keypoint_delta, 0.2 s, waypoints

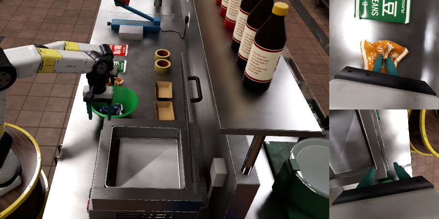R -191 946 986, 0 100 0, -100 0 -2, 65. L -224 1206 1544, 4 96 28, 99 0 -15, 15. Camera 1224, 5 67 74, 100 -8 0

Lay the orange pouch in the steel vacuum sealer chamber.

R500497446499499499499499499 L500505500492500499508500497
